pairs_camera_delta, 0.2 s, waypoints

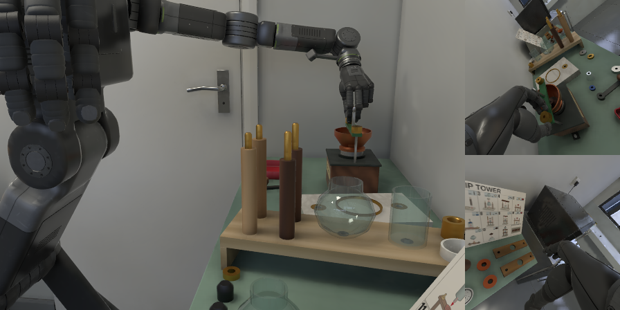R -109 -43 277, 2 96 27, 36 24 -90, 96, tips 15 -12 123, 21 106 124, 4 106 125, -13 107 122, -28 104 102. L 319 -104 1076, 6 97 22, -1 -22 98, 22, tips 15 -28 124, 24 -66 125, 6 -66 125, -10 -40 66, -21 -39 59. Base. Camera 377, -3 -96 -26

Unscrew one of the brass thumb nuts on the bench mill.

R: position x=+0 y=+0 z=+0 | L: position x=+0 y=+0 z=+0 rotation rx=+0.0 ry=+0.2 rz=+0.1 grip=-8 thumb thumb_x=+0 thumb_y=-2 thumb_z=+0 index index_x=+0 index_y=+4 index_z=+0 middle middle_x=+0 middle_y=+3 middle_z=+0 ring ring_x=+0 ring_y=+0 ring_z=+1 little little_x=+0 little_y=-1 little_z=+0 | base forward=+0 left=+0 turn_left=+0.0
